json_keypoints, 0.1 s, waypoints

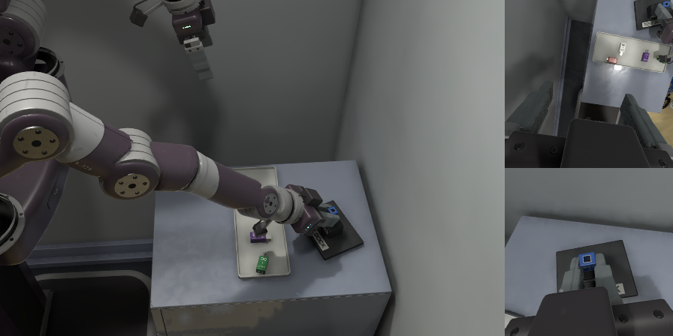R 653 -18 66, 71 28 -64, 37 -93 0, 19. L 407 190 335, 25 0 -97, 0 -100 0, 94. Base. Camera 438 -692 1006, 5 66 -75, 100 -6 1
{"right": {"points": [567.9, -51.4, 143.3, 646.2, 0.6, 66.2, 660.6, -36.0, 66.2]}, "left": {"points": [376.5, 189.2, 450.8, 406.8, 132.7, 334.4, 406.4, 246.7, 334.9]}, "base": [0.0, 0.0, 0.000]}

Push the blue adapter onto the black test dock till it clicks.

{"right": {"points": [569.7, -47.3, 141.1, 651.1, -7.2, 61.9, 658.2, -26.1, 62.2]}, "left": {"points": [376.3, 189.5, 451.1, 406.5, 133.1, 334.6, 406.2, 247.1, 335.1]}, "base": [-0.1, 0.1, 0.000]}
